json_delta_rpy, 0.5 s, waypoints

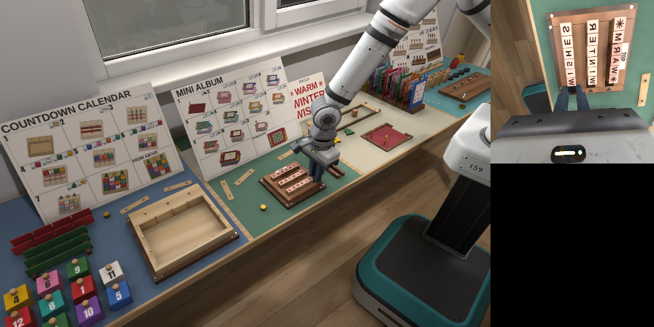R 409 -374 781, 0 0 -100, -18 -98 0, 14. Base. Camera 1018 -24 1416, -51 -56 -65, -72 69 -3

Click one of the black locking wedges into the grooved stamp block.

{"arm": {"position": {"x": 0.3, "y": -0.2, "z": -2.2}, "rotation": {"roll": -0.5, "pitch": -0.5, "yaw": 0.0}, "grip": 0.25}}
